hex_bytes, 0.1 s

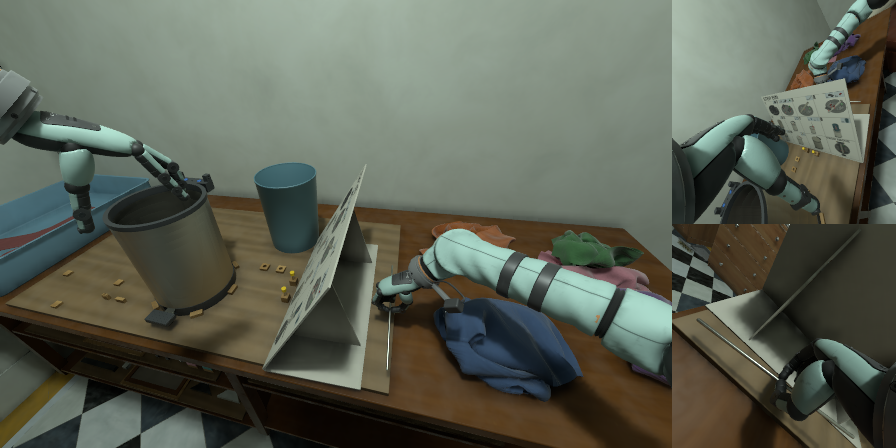R 92 480 361, -4 100 0, -97 -4 24, 0, tips 14 32 90, 16 44 92, 6 37 53. L -244 148 270, -1 100 0, -71 0 -71, 81, tips 13 11 103, 20 -89 104, 5 -89 105. Base. Camera 1333, -3 56 83, 100 5 0

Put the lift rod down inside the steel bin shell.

82E8126E17D4822822FFA800800800800800800800800800800800800800800800000800800800800800800800800800800800800
